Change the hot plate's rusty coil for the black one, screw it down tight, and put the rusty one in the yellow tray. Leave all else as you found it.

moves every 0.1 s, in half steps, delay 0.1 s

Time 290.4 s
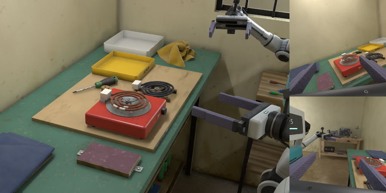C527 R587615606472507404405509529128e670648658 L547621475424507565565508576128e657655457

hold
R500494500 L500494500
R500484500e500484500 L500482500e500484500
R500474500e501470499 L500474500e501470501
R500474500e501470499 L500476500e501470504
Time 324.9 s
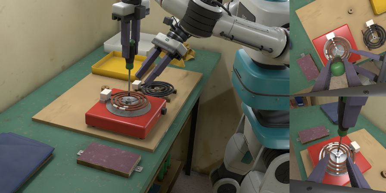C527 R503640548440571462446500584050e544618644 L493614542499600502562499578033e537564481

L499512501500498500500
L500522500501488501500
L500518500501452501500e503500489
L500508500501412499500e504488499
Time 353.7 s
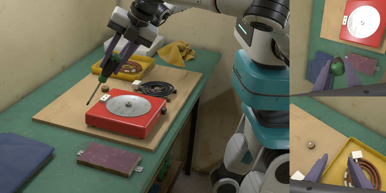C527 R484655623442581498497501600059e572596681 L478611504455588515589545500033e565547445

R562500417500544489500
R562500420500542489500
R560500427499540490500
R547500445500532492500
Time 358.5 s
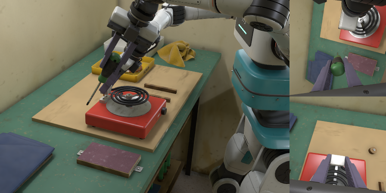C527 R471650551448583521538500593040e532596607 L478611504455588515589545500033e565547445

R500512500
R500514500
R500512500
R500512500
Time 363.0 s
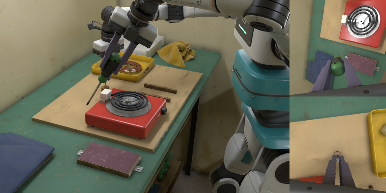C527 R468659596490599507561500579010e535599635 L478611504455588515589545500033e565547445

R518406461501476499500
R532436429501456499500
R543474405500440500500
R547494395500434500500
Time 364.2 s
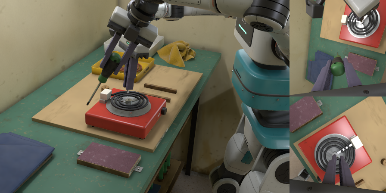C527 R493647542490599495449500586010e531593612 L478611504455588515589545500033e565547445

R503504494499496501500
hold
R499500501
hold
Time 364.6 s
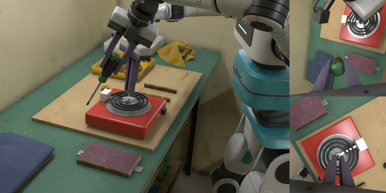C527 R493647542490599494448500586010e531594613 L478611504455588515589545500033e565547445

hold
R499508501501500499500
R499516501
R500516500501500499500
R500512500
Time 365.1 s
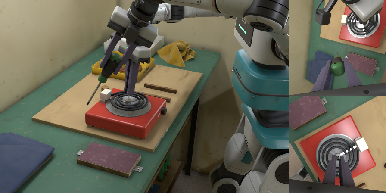C527 R493650542491599495448500586010e531595612 L478611504455588515589545500033e565547445

R500510500
R499510501
R499512501
R500514500
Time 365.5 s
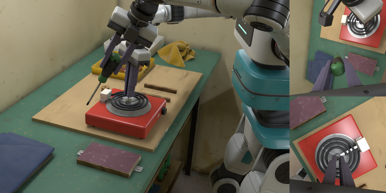C527 R492652542491599495448499586010e532596612 L478611504455588515589545500033e565547445

R500514500
R500512500
hold
R500502500
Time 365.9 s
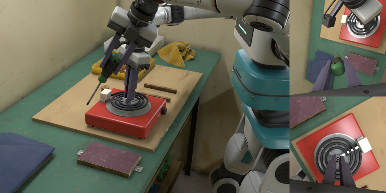C527 R492655542491599495448499586010e532597612 L478611504455588515589545500033e565547445

hold
hold
R500498500500500500511
hold
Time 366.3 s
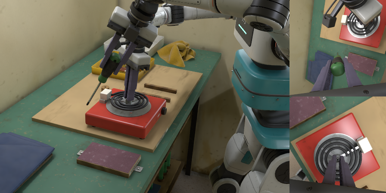C527 R492655542491599495448500586010e532597612 L478611504455588515589545500033e565547445

hold
hold
R501496501499500501512 L500498503499500499500
R504478504496500507500 L508494520499498493500
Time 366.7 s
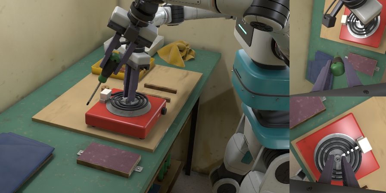C527 R493654542490599494448500586033e532597612 L478611505456589514590544500033e565547445

R508460506491500514512 L516490543498494486500
R515460510484500526500 L525486564495494477500
R522468515476498539500 L529484577495494472500
R529472519472498546505 L532480590495492469500e457478598
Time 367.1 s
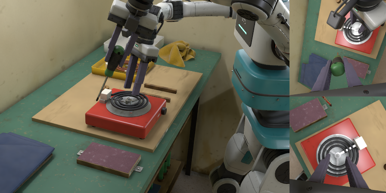C527 R496645545466592480448499585050e533597627 L484608519473596510596526504033e557543458

R535472520467498550500 L538476602494490464500e457482617
R535474517470496544500 L539488603493490463500e455498622
R528480512478496535500 L537512595493490469500e458516610
R517488506487498521500 L525532564495492477500e471522574
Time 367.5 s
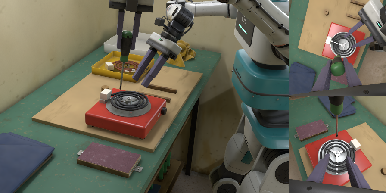C527 R502641548443574464447500585050e540603646 L491606539496600504599504510033e548542483

L509544527499492490500e483520529
L500536503
R500500497 L500518497
hold
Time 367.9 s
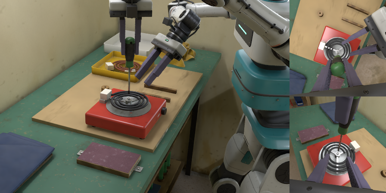C527 R503640548441571462447500584050e541604648 L493613542500600503599499513033e545545487

hold
hold
L499514499500496500500
L500526500500500500500
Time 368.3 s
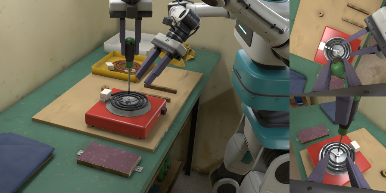C527 R503640548441571462447500585050e541604648 L493615542500600503599499515033e545546486

L501522499500540500500
L501510499500586500500e489518494
L500502500500608500500e489518500
L500502500500616500500
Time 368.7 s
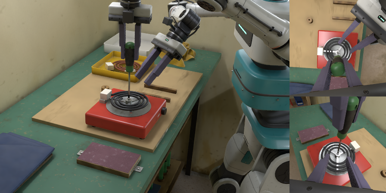C527 R503640548441571462447500584050e541604648 L493617542502600502593499463033e543549485

L500502500500618500500
L500502497500618500500e490518501
L500502497500618500500
L500504497500618500500
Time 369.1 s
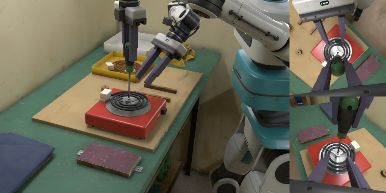C527 R503640548441571462447500585050e541604648 L493617542503600500518499402033e541554485

L499502499500618500500e493514501
L499502499500618500500
L499504499499620501500e494510500
L499504499499620501500
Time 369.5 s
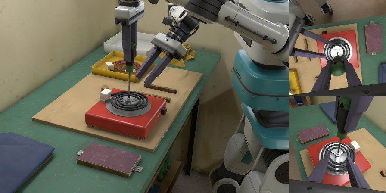C527 R503640548441571462447500584050e541604648 L493617542502600498443499418033e539557485

L499504499500618500500
L499504499500618500500e496510493
L499504499500618500500
L499504499500618500500
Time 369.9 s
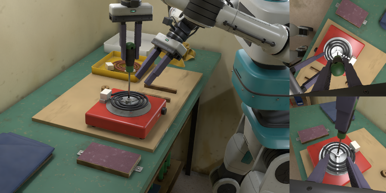C527 R503640548441571462446500584050e541604648 L493617542500600497400499493033e538559484

L499504499500618500500e497512491
L500504500500618500500
L499504501500620500500
L499504501500618500500e497510491
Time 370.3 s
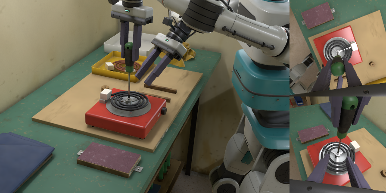C527 R503640548441571462447500585050e541604648 L493617542498600499441499581033e537562482

L500504500500614500500
L500502500500602500500
L500494500500556500500
L500486500500500500500
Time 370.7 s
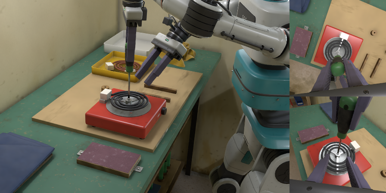C527 R503640548441571462447500584050e541604648 L493617542497600501494499600033e537564481

L500480500500450500500e505482506
L500484500500416500500e507478507
L500492500500396500500e507482507
L501498499500388500500e504486507
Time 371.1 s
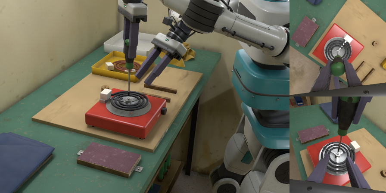C527 R503640548441571462447500584050e541604648 L492614542497600499442499581033e538561482

L501498499500384500500
L500498500500382500500e504488510
L501500501500382500500
L501500501500382500500e505486509
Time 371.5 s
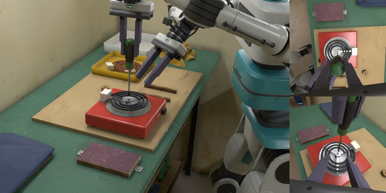C527 R503640548441571462447500585050e541604648 L493614542499600497400499507033e539558484

L501500499500382500500
L501498499500382500500
L501498501500382500500e505488506
L501500501500380500500
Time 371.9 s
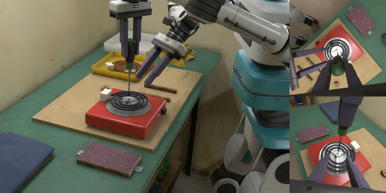C527 R503640548441571462447500584050e541604648 L493614542501600497432499426033e540556486

L500500500500380500500e506486503
L500500500501382499500
L499498501501382499500e508484500
L499500501500382500500
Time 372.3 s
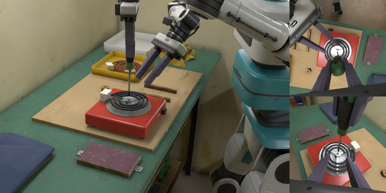C527 R503640548441571462446500584050e541604648 L493614542503600500516499401033e541553486

L501498501500382500500
L501498501500382500500e511480498
L499500499500382500500
L499500501500384500500e513478502
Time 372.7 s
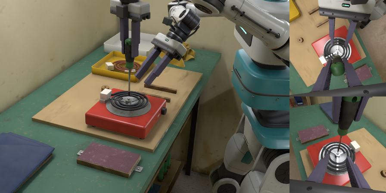C527 R503640548441571462447500584050e541604648 L493614542502600502592499461033e543549486

L499500501500390500500
L500498500500404500500
L500500500500442500500
hold
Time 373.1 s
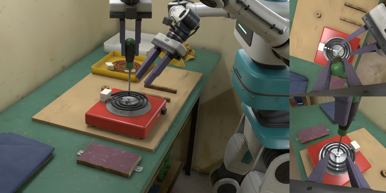C527 R503640548441571462447500584050e541604648 L493614542501600503599499515033e545546486

L500500500
L500500500500500500500
hold
L501502499500498500500
L501512499500490500500e504496499
L501522499e503498497
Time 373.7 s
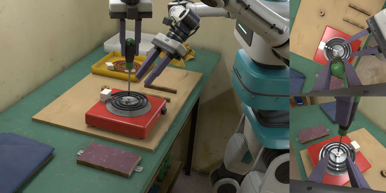C527 R503640548441571462447500584050e541604648 L493615542500600503598499518033e545545486

L503518500501534501500e493510493
L501510499501584501500e488520490
L500504500500608500500e486524497
L500504500499616499500
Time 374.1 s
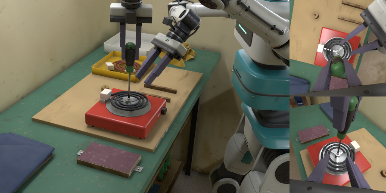C527 R503640548441571462447500584050e541604648 L493617542501600503598500481033e544548485

L500504500499620499500e487524501
L501504499500620500500
L501504499501618499500
L500504497500618497500e493518501
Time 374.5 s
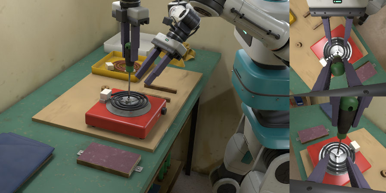C527 R503640548441571462447500584050e541604648 L493617542502600501547500411033e541553485

L501504499499620499500
L503504500500620500500
L501504499499620499500e493516501
L500504497499620499500
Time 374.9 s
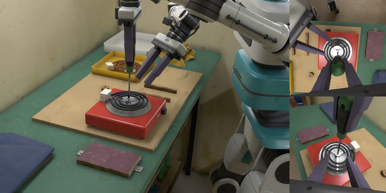C527 R503640548441571462447500584050e541604648 L493617542502600499460500408033e539556485

L501504499499620499500e496512498
L500504497499620499500
L500504497499618499500
L500504497499618499500e497510494
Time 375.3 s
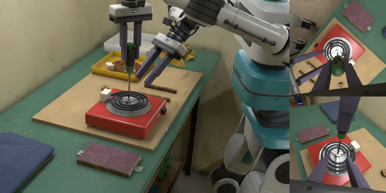C527 R503640548441571462447500584050e541604648 L493617542499600498401499485033e538560484

L500504497499620499500
L501504499497620500500
L501504499497620500500e496512493
L499504499499618499500
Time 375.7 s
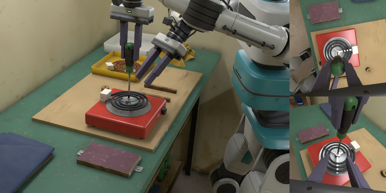C527 R503640548441571462447500584050e541604648 L493617542497600499427499568033e538562482

L499504499499614499500e497514491
L499504499499602499500
L500496497499556499500
L500486497500502500500
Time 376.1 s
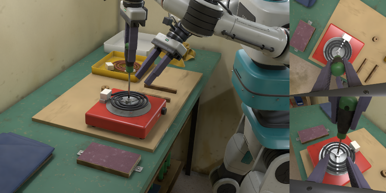C527 R503640548441571462447500584050e541604648 L493617542497600501485499599033e537564481

L501482499499450501500e505480506
L501484501499416501500e507476513
L500492500499396499500e505484511
L501498499501386499500e503488509
